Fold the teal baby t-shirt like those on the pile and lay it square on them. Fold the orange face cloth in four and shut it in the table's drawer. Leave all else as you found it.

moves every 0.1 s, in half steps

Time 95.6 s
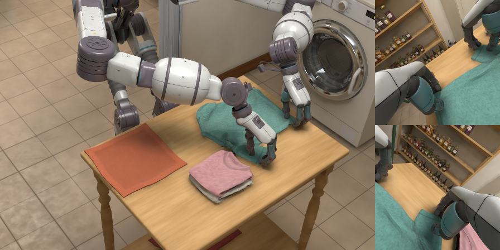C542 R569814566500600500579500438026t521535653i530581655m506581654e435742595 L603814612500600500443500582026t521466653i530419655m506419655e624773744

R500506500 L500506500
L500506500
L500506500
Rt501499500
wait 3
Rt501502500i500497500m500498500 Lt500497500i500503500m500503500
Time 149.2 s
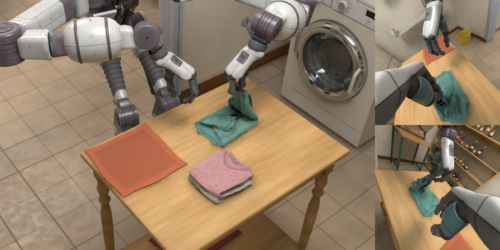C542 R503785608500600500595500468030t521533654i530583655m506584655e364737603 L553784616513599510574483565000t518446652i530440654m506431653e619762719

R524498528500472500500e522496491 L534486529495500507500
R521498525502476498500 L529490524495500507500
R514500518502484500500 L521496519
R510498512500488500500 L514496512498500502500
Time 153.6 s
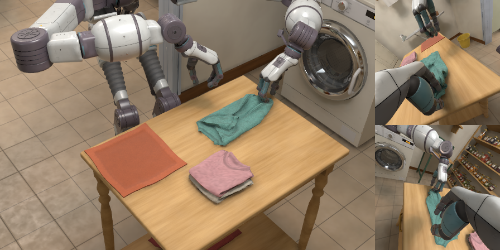C542 R522784628500600500600500500030t521533654i530583655m506584655e387736596 L585811644500600501575500566029t522467653i530420655m506416654e625770768

hold
hold
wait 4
L500498500
hold
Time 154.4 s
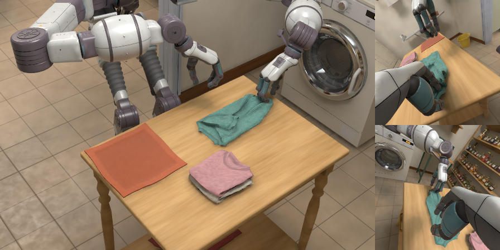C542 R522784628500600500600500500030t521533654i530583655m506584655e387736596 L585811644500600501575500566030t521467653i530417655m506417654e625770768

hold
hold
L502492500500502500500
L502482500500504500500
L504470501500506500500
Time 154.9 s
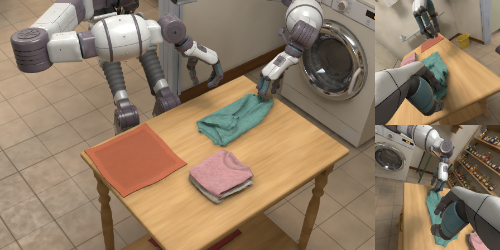C542 R522784628500600500600500500030t521533654i530583655m506584655e387736596 L585809644500600501576500565030t521467653i530417655m506417654e625770768

L504460501500506500500
L504448499500508500500e504484488
L505440495500510500500
L506436489500512500500
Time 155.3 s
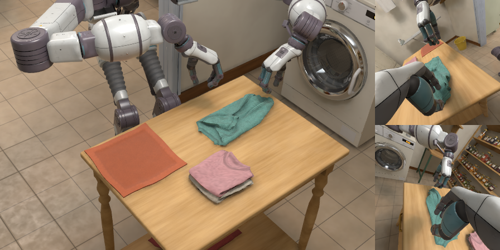C542 R522784628500600500600500500030t521533654i530583655m506584655e387736596 L586799644500600500580500560030t521467653i530417655m506417654e626767765

R500500500 L504440484500510500500
L500448484500510500500
L502456484500508500500
L500466486500506500500
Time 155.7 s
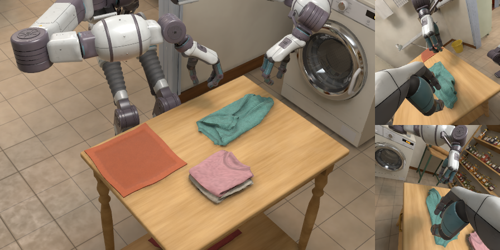C542 R522784628500600500600500500030t521533654i530583655m506584655e387736596 L587787641500600500584500554030t521467653i530417655m506417654e626766757

L501478490
L499490494
hold
hold
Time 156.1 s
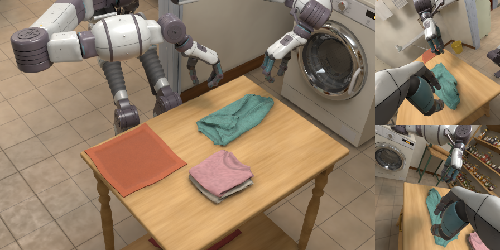C542 R522784628500600500600500500030t521533654i530583655m506584655e387736596 L587784639500600500585500553030t521467653i530417655m506417654e626766754

L500500500500502500500
hold
hold
hold
B501498501
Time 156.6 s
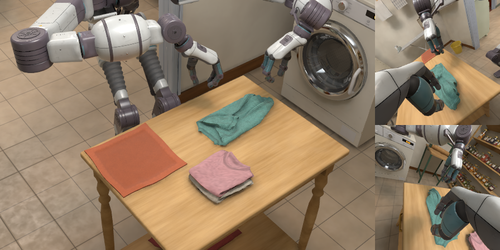C542 R522784628500600500600500500030t521533654i530583655m506584655e387736596 L587784639500600500585500553030t521467653i530417655m506417654e626766754

B503494502
L500500500 B504489503
B506484504
B508479505
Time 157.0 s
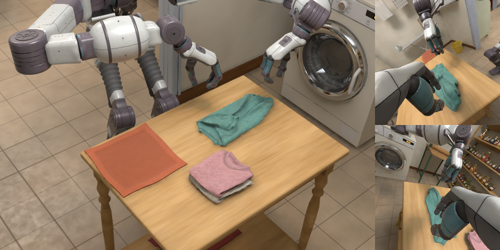C542 R521784626500600500600500501030t521533654i530583655m506584655e385736592 L585784637500600500585500553030t521467653i530417655m506417654e623766752

B510475506
B511472507
B513470508
B514467509
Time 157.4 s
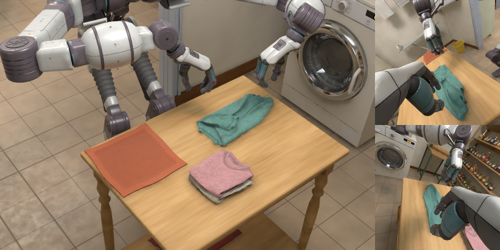C542 R515784618500600500600500503030t521533654i530583655m506584655e380736582 L579784630500600500583500555030t521467653i530417655m506417654e615766747

B514465509
B515463509
B516462510
B516461510
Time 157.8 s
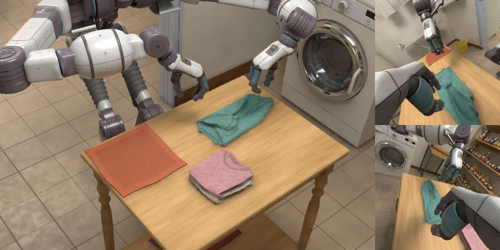C542 R508784607500600500600500506030t521533654i530583655m506584655e374736567 L572784621500600500582500557030t521467653i530417655m506417654e605766738

B516461510
B515462510
B515464510
B514466509
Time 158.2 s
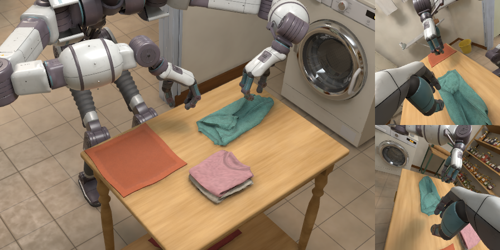C542 R501784595500600500600500509030t521533654i530583655m506584655e369736552 L565784612500600500580500560030t521467653i530417655m506417654e594766730

B513468508
B512471507
B510474507
B509478506
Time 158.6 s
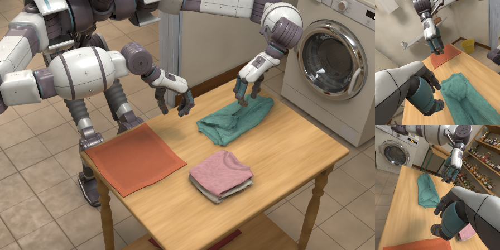C542 R496784586500600500599500511030t521533654i530583655m506584655e365736540 L559784604500600500579500562030t521467653i530417655m506417654e586766723

B507482505
B506486503
B504491502
B502496501
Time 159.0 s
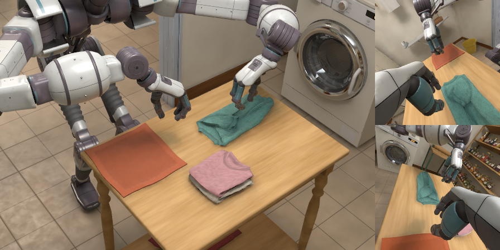C542 R494784581500600500599500512030t521533654i530583655m506584655e363736533 L556784600500600500578500562030t521467653i530417655m506417654e582766719

hold
hold
hold
hold
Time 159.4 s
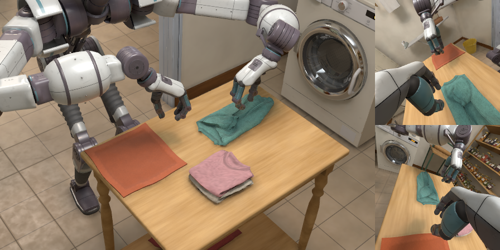C542 R494784582500600500599500512030t521533654i530583655m506584655e363736533 L557784600500600500578500562030t521467653i530417655m506417654e582766719

hold
hold
R499500506502500500500
R500500512506500501500
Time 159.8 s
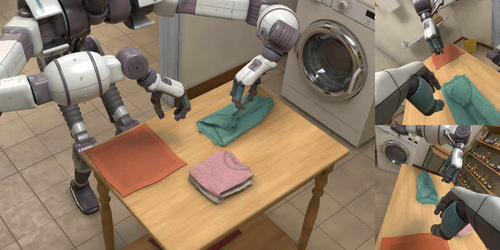C542 R494784582500600501599500512030t521533654i530583655m506584655e363736533 L557784600500600500578500562030t521467653i530417655m506417654e582766719

R499500518510502501500e502496500
R499500524514502500500e500494502
R497500532518502501500e496500499
R497500538524504501500e498504500
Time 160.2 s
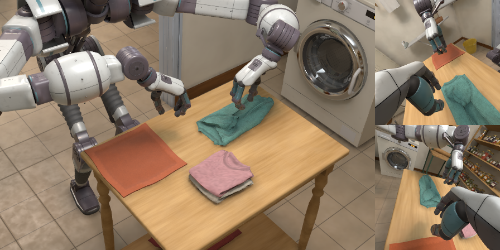C542 R493784588500599510599499511030t521533654i530583655m506584655e363736533 L557784600500600500578500562030t521467653i530417655m506417654e581766719

R498498542528504504500e502498500
R499490546530506504500e502494500
R498490554534506505500e498500498
R498488558538508505500e500498500
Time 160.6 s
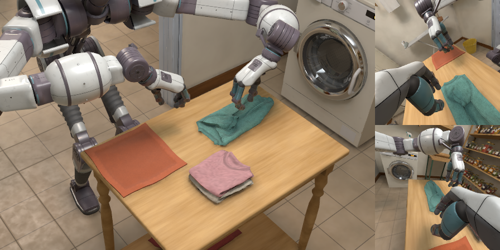C542 R493783599497595531600500507030t521533654i530583655m506584655e363736533 L557784600500600500578500562030t521467653i530417655m506417654e582766719

R498482558542510506500e496500499
R500474559546512507500e496500499
R500474559549514509500e498502500
R504464555551516511500e498498500
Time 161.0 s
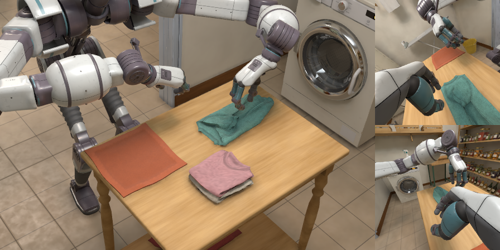C542 R493777612497580560600504499030t522533654i530583655m506584655e363735533 L557784600500600500578500562030t521467653i530417655m506417654e582766719

R507462551555518514500e502500500
R510456546557520514500e498500500
R515452538558524517500e496498499
R518450531560526521500e498498500
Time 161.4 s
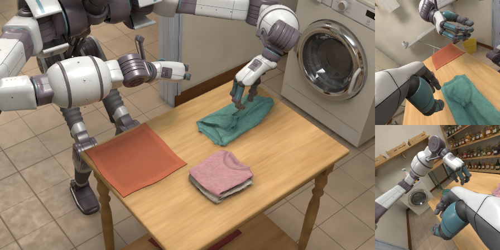C542 R495766623501550587598517489030t522533654i530583655m506584655e363734533 L557784600500600500578500562030t521467653i530417655m506417654e582766719

R523450522561528523500e500498500
R529452510563530523500e498496500
R533456499565532526500e500502500
R538458485566536530500e498498500
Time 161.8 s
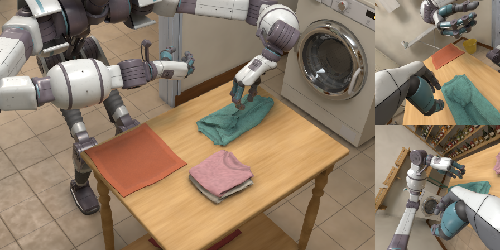C542 R502754626516508598590541482030t522533654i530583655m506584655e364733534 L557784600500600500578500562030t521467653i530417655m506417654e582766719

R544462472566538532500e502500500
R548468459568540534500e502498500
R552472445570540534500e506496501
R554478433571542537500e508500501
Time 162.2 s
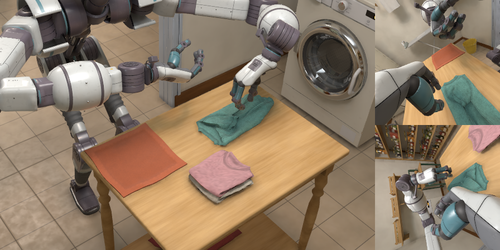C542 R513745617545468583571569488030t522533654i530583655m506584655e364733534 L557784600500600500578500562030t521467653i530417655m506417654e582766719

R556484423575544539500
R554492417579546540500
R551496412581546538500
R543506409581546538500e510510497
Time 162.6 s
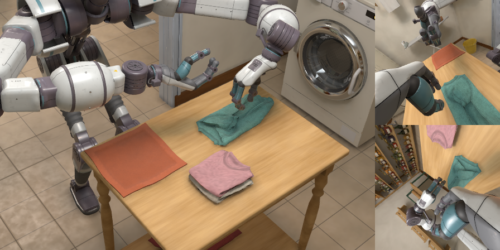C542 R526742598577450539549586514030t522533654i530583655m506584655e366734533 L557784600500600500578500562030t521467653i530417655m506417654e581766719

R535516410583544538500
R528526417585544539500
R519532428584544536500
R509542441582542536500
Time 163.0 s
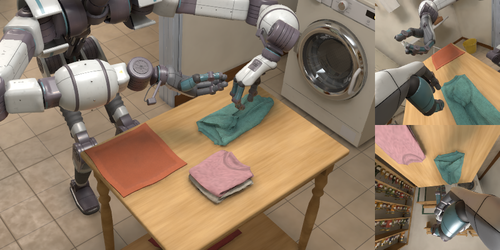C542 R533748578593467484536577553030t522533654i530583655m506584655e369735533 L557784600500600500578500562030t521467653i530417655m506417654e582766719

R499550449579542538500e512508498
R491554462577540537500
R485556476575538537500
R479554489572538535500
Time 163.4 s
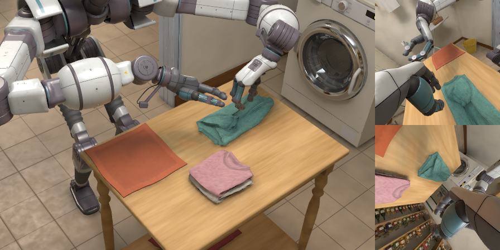C542 R531761568586512451539547579030t522533654i530583655m506584655e371737533 L557784600500600500578500562030t521467653i530417655m506417654e582766719

R474550500568536536500e510512497
R468546512564534535500
R465542517560532535500
R464536525556532534500
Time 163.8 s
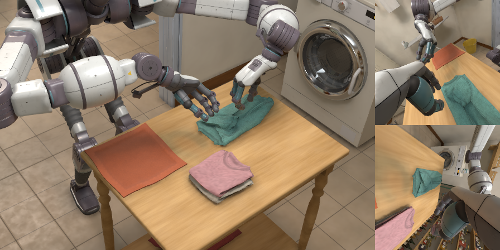C542 R523773570564557448551519584030t522533654i530583655m506584655e374739532 L557784600500600500578500562030t521467653i530417655m506417654e582766719

R463528529554528534500
R461522533550526533500e508510499
R461516535544524533500e510510499
R465510535540522530500e508506499
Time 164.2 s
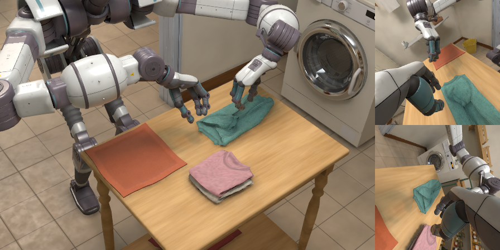C542 R514779577538585465564503576030t522533654i530583655m506584655e375740532 L557784600500600500578500562030t521467653i530417655m506417654e582766719

R467506536536518529500e508506499
R469502534532516527500
R471498530529514524500
R474498527525514522500
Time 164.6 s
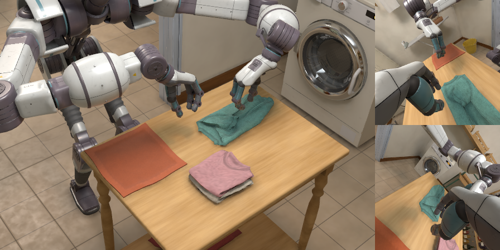C542 R506780586517597484573499568030t522533654i530583655m506584655e377741532 L557784600500600500578500562030t521467653i530417655m506417654e582766719

R476496525521512521500
R479494521518508519500
R484494516514506514500e502510498
R488496512511504510500
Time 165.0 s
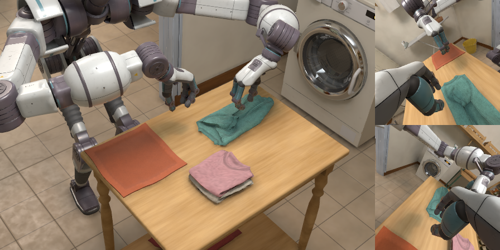C542 R501779591503600497578499563030t522533654i530583655m506584655e378742532 L557784600500600500578500562030t521467653i530417655m506417654e582766719

R491498509507504507500
hold
hold
hold
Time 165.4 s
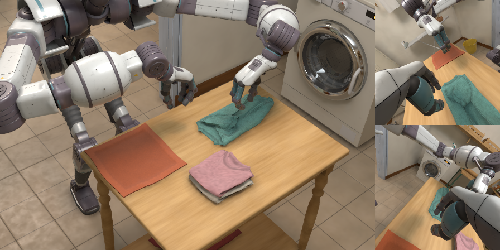C542 R500779592500600500579500562030t522533654i530583655m506584655e378742532 L557784600500600500578500562030t521467653i530417655m506417654e582766719

hold
R507504505t500499500i500501500m500501500 L495502495t500502500i500498500m500498500
R514508512502502500500t500497500i500503500m500503500 L488502488500498500500t500503500i500497500m500497500
R523514520502504498500 L479506479502496498500
R531520525503504496500 L473510474502496498500
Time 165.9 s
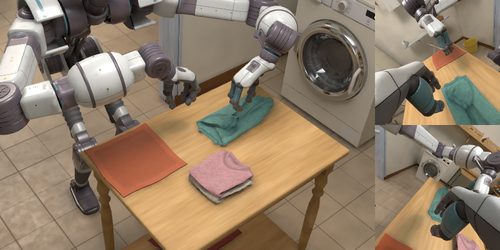C542 R503781594501600501580499560035t521531654i530586655m506586655e381743532 L554785598500600500577499564035t521469653i530415655m506414654e582767717

R536528529503506494500 L466516469502496498500
R540536532503508494500e534514503 L464522467503494496500
R540540532503508494500e532516503 L464528467503494496500
R536540529503506494500e532520505 L468532469500494498500
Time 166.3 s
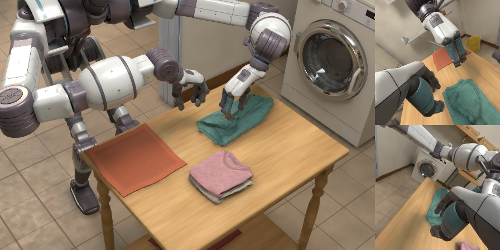C542 R511788601504600503582495556036t521530654i530586655m506587655e388746533 L547789591502600503575496566036t521470653i530414655m506414654e581769710

R531544527503506494500e526526504 L472538472500494498500
R527546524503506494500e520526503 L475538476501494496500
R523552522503504496500e520528503 L481544481500496498500
R522552517e523528505 L484548484500498500500
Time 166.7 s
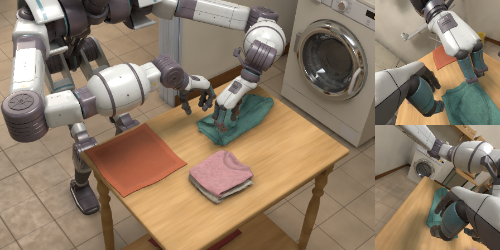C542 R517797606506600505584492553036t521530654i530586655m506587655e394751534 L542797586504600504572495569036t521470653i530414655m506414654e581772706

R520550513e516528502 L488552486
R515544508e514524504 L491548491
R509534505e510522503 L495538495
R506522503e502512500 L496524497
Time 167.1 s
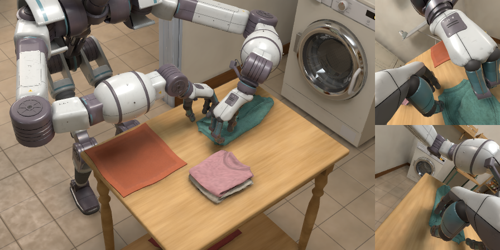C542 R521807608507600505584492553036t521530654i530586655m506587655e397756534 L540807584504600504572495570036t521470653i530414655m506414654e580776705

R502512502 L496512497
hold
L500500500
hold
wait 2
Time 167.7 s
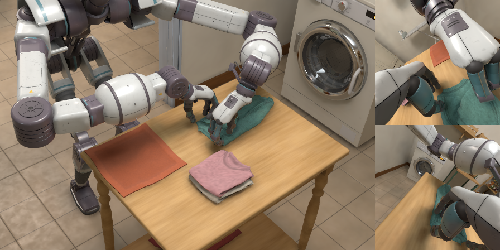C542 R521808608507600505584492553036t521530654i530586655m506587655e398757535 L539809584504600504572495570036t521470653i530414655m506414654e580777705

R500508498 L500508500
R501518496500500498500 L500518502
R503524496 L500522502
R503520496 L500520500
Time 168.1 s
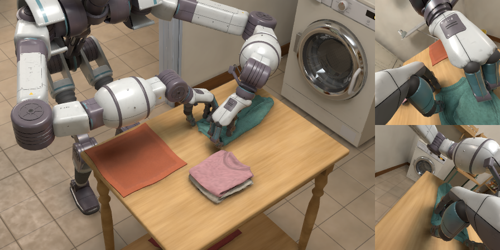C542 R521812608508600505584491553036t521530654i530586655m506587655e397759535 L539812584504600504572495569036t521470653i530414655m506414654e579778706

R502510498 L500512500
R500504498
hold
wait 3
R500502500 L500502500
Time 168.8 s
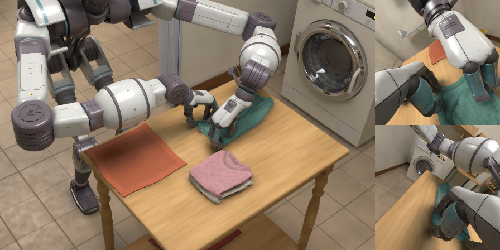C542 R521813607508600505584491553036t521530654i530586655m506587655e397760535 L539813584504600504572495569036t521470653i530414655m506414654e579778706

R500504502 L500506500
R500506502 L500506500
R500506500 L500506500
L502506500
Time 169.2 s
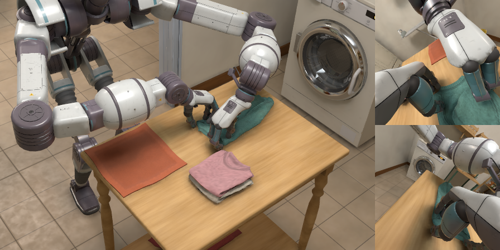C542 R521813607508600505584491553036t521530653i530586655m506587655e397761535 L539814584504600504572495569036t521470653i530414655m506414654e579779706

L502506500
L502506500
Ri499500500 L500506500
hold
Rt500499500 Li499499500
Ri500499500
hold
Rt500502500i500498500m500497500 L502506500t501498500i500502500m500502500
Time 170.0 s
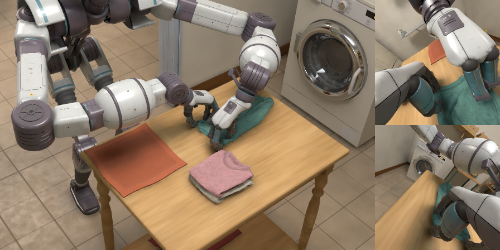C542 R521813607508600505584491553036t521530653i529586655m506587655e397761535 L539815584504600503572495569036t521470653i530414654m506414654e579779706

Rt500505500i500495500m500494500 Lt500496500i500504500m500505500
hold
R502506500t500506500i501495500m500494500 Lt500496500i500505500m500505500
Rt500505500i501495500m500494500 L502508500t500496500i500505500m500505500
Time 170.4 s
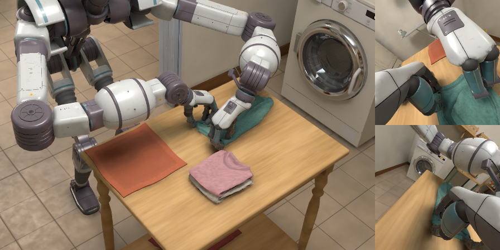C542 R521813607508600505584491553028t521533654i530581655m506581655e397761535 L539815584504600503572495570029t521467653i530417655m506419654e579779706

Rt500505500i500495500m500494500 Lt500496500i500505500m500505500
Rt500506500i500495500m500494500 Lt500496500i500506500m500505500
Rt500506500i500494500m500494500 L500506500t500496500i500506500m500505500
Rt500507500i500494500m500494500 Lt500495500i500506500m500505500
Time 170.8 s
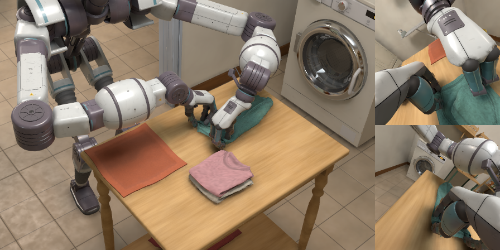C542 R521813607508600505584491553016t521538654i530575655m506574655e397761535 L539815584504600503572495570020t521464653i530423655m506425655e579779706

Rt500507499i500494499m500494499 Lt500495500i500506500m500505500
Rt500507499i500494499m500494499 L502508500t500494500i500507500m500505500
R500506500t500506500i500494500m500494500 Lt500493500i500507500m500505500
Rt501505500m500495500 L500506500t500498499i500508499m500505499
